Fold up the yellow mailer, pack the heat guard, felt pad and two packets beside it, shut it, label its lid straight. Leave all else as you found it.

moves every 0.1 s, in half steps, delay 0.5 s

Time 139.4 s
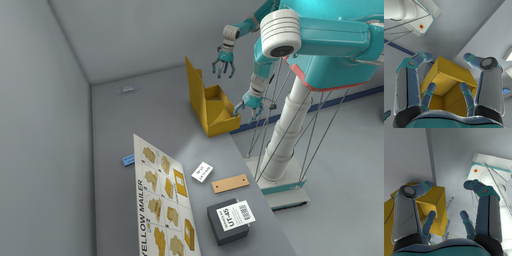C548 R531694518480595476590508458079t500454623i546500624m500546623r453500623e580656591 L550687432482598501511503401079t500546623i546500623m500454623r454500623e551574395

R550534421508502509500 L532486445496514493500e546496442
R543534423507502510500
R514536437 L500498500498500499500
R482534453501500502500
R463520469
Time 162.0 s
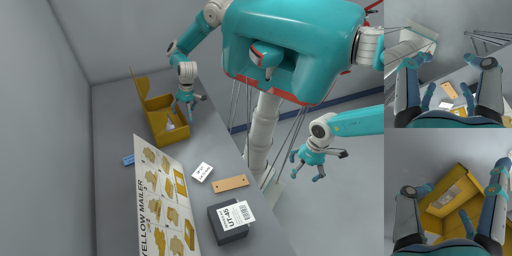C548 R480689444484598494409483462069t500458623i594500610m500541623r407500611e471655518 L586682359497600494554497416079t500546623i546500623m500454623r454500623e617570330

R580492423e509472372
R574492430501500498500e514466384
R546494457e510476430
R516496486
hold
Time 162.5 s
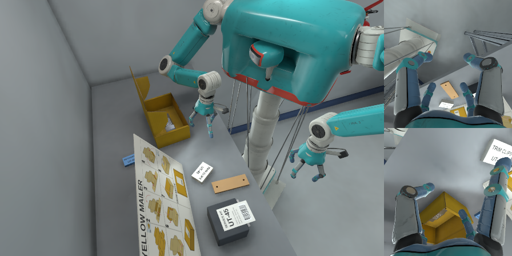C548 R501688423483598494409482462069t500458623i594500610m500541623r407500611e465655483 L586682359497600494554497416079t500546623i546500623m500454623r454500623e617570330

hold
hold
R500498500 B497500493
B491500482
B484500468
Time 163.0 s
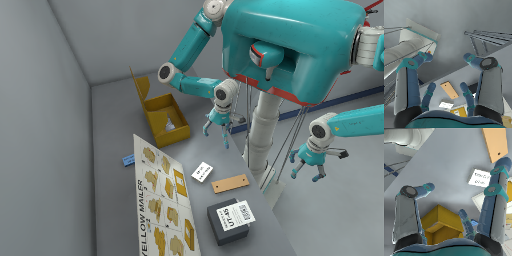C548 R513687411483598494409483462069t500458623i594500610m500541623r407500611e468649459 L586682359497600494554497416079t500546623i546500623m500454623r454500623e617570330

R504496507 L504496507 B477500456
L503496505 B472499444
R501498502 B468498432
L498498499 B465498419
R499498502 B463498408
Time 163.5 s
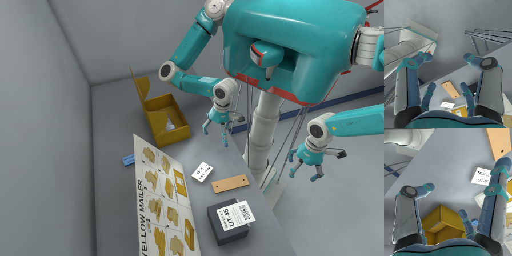C548 R513687414484599495408483465069t500458623i594500610m500541623r407500611e469649463 L585682360497600495551497414079t500546623i546500623m500454623r454500623e616570331

B462497402
L500498500 B461496398
R500498500500502500500 B462494400
B464493404
R500498500500500500500 B468491410
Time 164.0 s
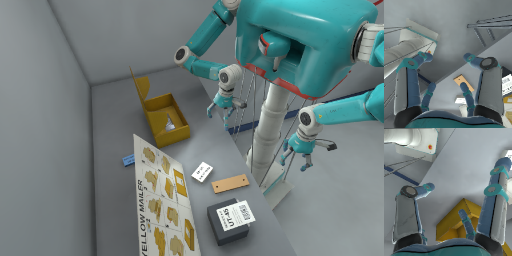C548 R520687438483599498403483481069t500458623i594500610m500541623r407500611e484649491 L581681372496600495536497407079t500546623i546500623m500454623r454500623e606570336

B473489421
B477488431
R499498498 L500498500 B483487443
B491486457
B498485469
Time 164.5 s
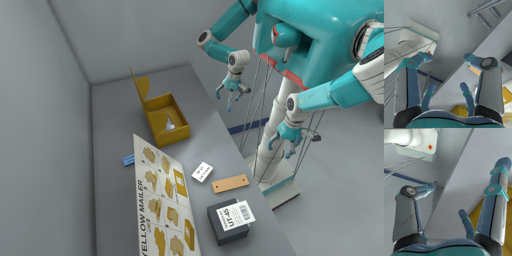C548 R532687465483598502402483507069t500458623i594500610m500541623r407500611e510649526 L574681386495600496511497401079t500546623i546500623m500454623r454500623e590570345

B505484474
L499500498 B513483472
B520483473
L498498499 B525482469
B530481459
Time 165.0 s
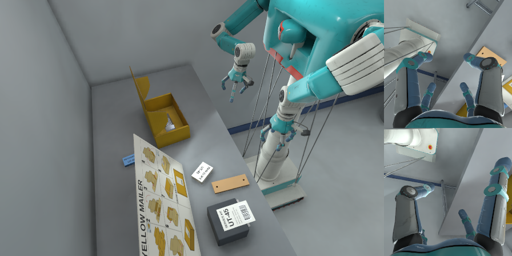C548 R538687478483598504404483521069t500458623i594500610m500541623r407500611e528649543 L569681394494600497496497400079t500546623i546500623m500454623r454500623e578570352

B534480452
B537478447
B539477444
B540476444
B540474448
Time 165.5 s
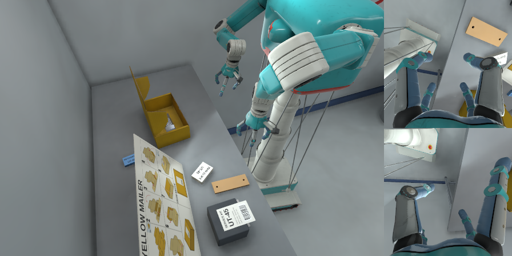C548 R530687489484598507409483538069t500458623i594500610m500541623r407500611e532649554 L545681400494600498479497402079t500546623i546500623m500454623r454500623e550570357

B537472455
L502498501 B534471463
B530469473
B524468485
B517467497
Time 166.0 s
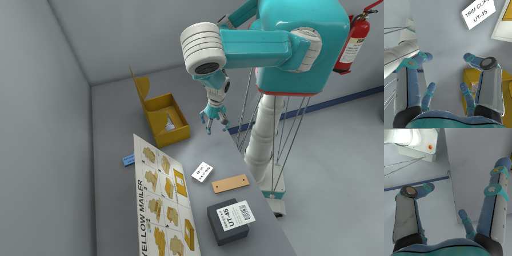C548 R516687507487599511423483561069t500458623i594500610m500541623r407500611e537649569 L507681417494600500453497412079t500546623i546500623m500454623r454500623e501570374

B510466510
L507496496
R505496495
hold
hold
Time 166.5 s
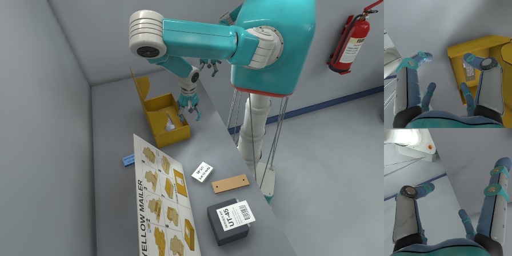C548 R509687520489599513435483574069t500458623i594500610m500541623r407500611e541649578 L483682434494600501438497422079t500546623i546500623m500454623r454500623e467570394

L511514460501476498500t500503500i503500500m500498500r497500500e511540426 B500500500
L526532416502450499500t500510500i510500500m500491500r490500500e532578359
L536538394502440499500t500509500r491500500e558584340
L536538394501438498500e577568354
R501498502 L540536403501436498500e587550377
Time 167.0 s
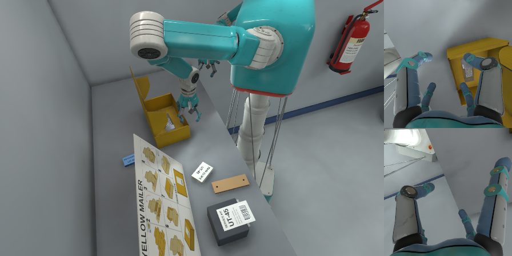C548 R507687519489598513433483572069t500458623i594500610m500541623r407500611e537649578 L484682432494600501440497420079t500546623i546500623m500454623r454500623e467570393

L545534409501436498500e588534402
L551532408502436499500e584516424
L557532408502434499500
L562530414501434498500
L563530418501434498500
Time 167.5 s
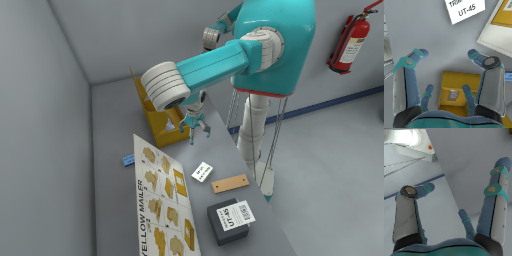C548 R507687518489598513433483572069t500458623i594500610m500541623r407500611e537650578 L491691409496600499483499402096t500555623i555500624m500445623r445500624e478586362

L568528422501432498500
L575524428502434499500
L580518438502436499500
L577514449501444496500
L553510467501462498500
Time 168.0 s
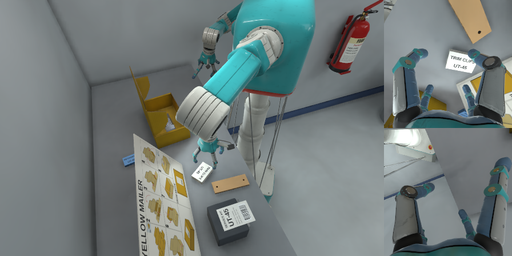C548 R507687519489599513433483572069t500458623i594500610m500541623r407500611e537649578 L506700385498600499543500410097t500555623i556500624m500445623r445500623e500590342

L523504486500482500500
L507500496
L502498499500498500500
hold
L500498500
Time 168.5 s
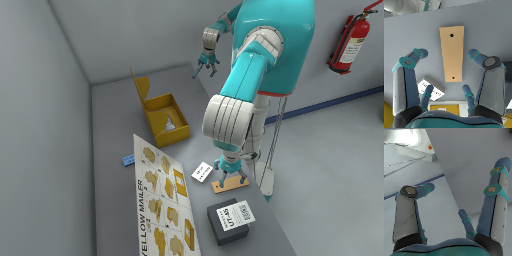C548 R507687519489599513433483572069t500458623i594500610m500541623r407500611e537649578 L525706368500600500584500446097t500555623i556500624m500445623r445500623e513589335

hold
hold
L499498502
L499498502
hold
